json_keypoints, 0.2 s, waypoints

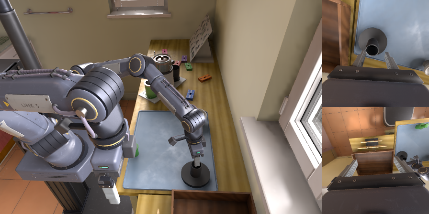R 390 -421 478, 0 0 -100, 0 100 0, 110. L 590 -109 125, 8 2 -100, -22 98 1, 57. Base. Camera 519 -694 909, -8 76 -65, 100 7 -5
{"right": {"points": [389.8, -421.2, 597.8, 389.6, -485.9, 477.6, 389.7, -355.9, 477.9]}, "left": {"points": [580.8, -112.3, 245.0, 581.9, -72.0, 125.7, 598.5, -146.7, 125.1]}, "base": [0.0, 0.0, 0.000]}

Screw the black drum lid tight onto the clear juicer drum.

{"right": {"points": [389.4, -420.5, 598.0, 389.3, -485.3, 477.9, 389.4, -355.3, 478.1]}, "left": {"points": [583.3, -120.8, 238.7, 585.1, -80.8, 119.3, 601.7, -155.6, 119.0]}, "base": [0.0, 0.2, 0.001]}
